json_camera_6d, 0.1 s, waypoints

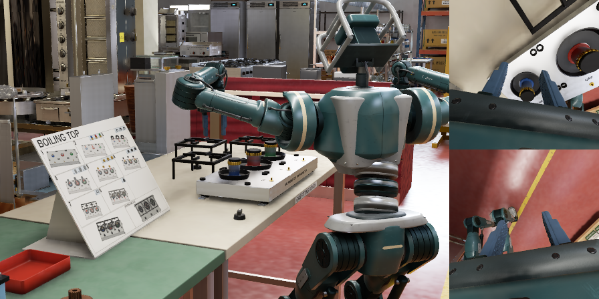R 657 -94 2431, 1 98 18, 96 -6 28, 58. L -34 -59 2222, 0 98 18, 96 -5 29, 53. Base. Camera 1362, 0 -98 -18
{"right": {"position": [0.657, -0.094, 2.431], "rotation": [-0.287, -0.171, 0.943, 0.958, -0.059, 0.281], "gripper": 0.058}, "left": {"position": [-0.034, -0.059, 2.222], "rotation": [-0.295, -0.171, 0.940, 0.955, -0.053, 0.290], "gripper": 0.053}, "base": [0.000, 0.000, 0.000]}

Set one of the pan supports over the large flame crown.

{"right": {"position": [0.657, -0.094, 2.432], "rotation": [-0.295, -0.172, 0.940, 0.955, -0.060, 0.289], "gripper": 0.058}, "left": {"position": [-0.035, -0.059, 2.222], "rotation": [-0.279, -0.170, 0.945, 0.960, -0.047, 0.276], "gripper": 0.053}, "base": [0.001, -0.001, 0.050]}
